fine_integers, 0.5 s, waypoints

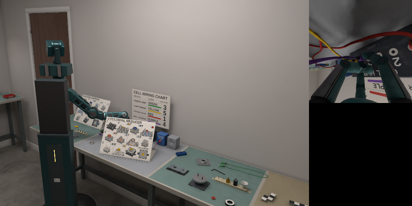R 158 -640 909, 23 -70 -68, 84 -21 49, 17, tips 0 22 125, 12 7 155, -12 7 154. Base. Camera -1874 -693 1805, 96 -3 -28, -2 -100 3
15750,-64008,90914,19592,12643,-2623,1669,0,2208,12464,1211,699,15485,-1201,694,15422,0,0,0

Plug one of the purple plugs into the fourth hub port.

16793,-64684,90995,19653,12560,-2666,153,0,2156,12448,2,-6,14881,-100,-7,14800,-4,0,-2
